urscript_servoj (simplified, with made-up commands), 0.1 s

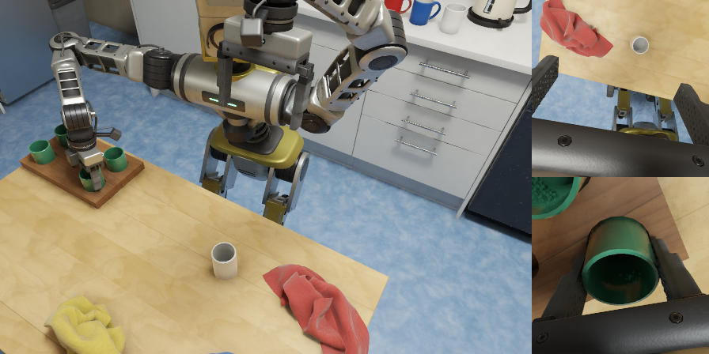R joints 110 90 -118 137 -102 83 -107, 302 -333 854, 11 -5 -99, 42 91 0, 58. L joints 161 27 -119 61 -45 116 -153, 383 220 1322, 21 -2 -98, -9 -100 0, 110. Torso joints 336. Base. Camera 832 422 1691, -64 -27 -72, -40 92 1
right: servoj([1.9275, 1.5712, -2.0545, 2.3964, -1.7846, 1.4485, -1.8640])
right: rq_move(121)
left: servoj([2.8018, 0.4723, -2.0783, 1.0699, -0.7812, 2.0163, -2.6728])
left: rq_move(0)
set_torso([0.336])
set_base([0.000, 0.000, 0.0000])

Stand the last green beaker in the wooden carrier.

right: rq_move(70)
